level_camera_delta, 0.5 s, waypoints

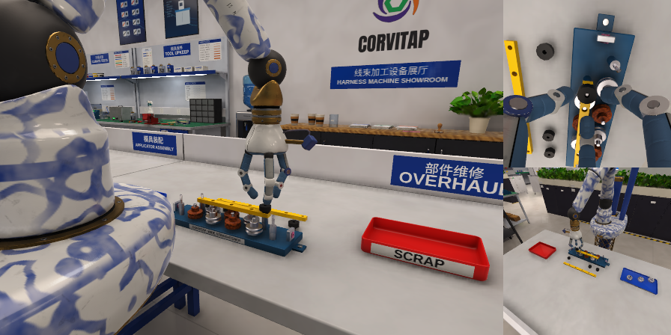R 30 195 604, 0 100 0, -82 0 -57, 35, tips 0 -26 147, 22 13 146, -22 13 147. Base. Camera 1111, 0 22 98, 100 0 0

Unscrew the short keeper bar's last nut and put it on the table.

R500522501500500500499i500500500m500500499 B500500500
